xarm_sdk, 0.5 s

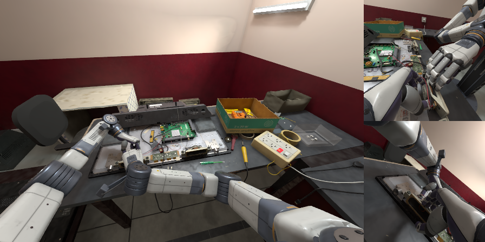R 484 151 67, 33 13 -94, 88 31 35, 46, tips 15 16 124, 21 77 126, 4 77 126, -12 78 122, -27 80 109. L 539 156 47, -68 -1 -73, -2 100 0, 23, tips 14 -21 124, 15 -71 126, 6 -45 63, -10 -43 56, -22 -42 51. Base. Camera 133 -17 581, 76 -15 -63, -19 -98 0
right.set_servo_cartesian([484.4, 151.1, 66.8, 159.4, -0.8, 109.6])
right.set_gripper_position(406)
right.move_thumb(15.2, 16.2, 124.2)
right.move_index(21.0, 76.7, 126.0)
right.move_middle(4.2, 77.4, 125.8)
right.move_ring(-12.4, 78.1, 121.7)
right.move_little(-27.3, 80.2, 108.8)
left.set_servo_cartesian([539.4, 156.5, 46.7, 179.6, -42.9, -178.5])
left.set_gripper_position(201)
left.move_thumb(13.6, -20.5, 124.1)
left.move_index(14.9, -71.1, 125.6)
left.move_middle(6.3, -45.4, 62.5)
left.move_ring(-9.9, -42.9, 56.2)
left.move_little(-21.8, -41.8, 51.2)
base.move(0.0, 0.0, 0.0)

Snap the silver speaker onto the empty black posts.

right.set_servo_cartesian([484.8, 149.1, 70.1, 162.4, 0.0, 110.1])
right.set_gripper_position(401)
right.move_thumb(15.4, 16.8, 124.2)
right.move_index(21.0, 76.6, 124.9)
right.move_middle(4.6, 76.3, 126.1)
right.move_ring(-12.5, 77.9, 121.7)
left.set_servo_cartesian([540.1, 157.1, 46.9, 179.7, -43.0, -178.6])
left.set_gripper_position(73)
left.move_thumb(15.6, -18.4, 124.1)
left.move_index(15.6, -75.1, 125.7)
left.move_middle(6.3, -44.2, 72.8)
left.move_ring(-9.9, -41.7, 62.4)
left.move_little(-21.7, -40.6, 56.3)
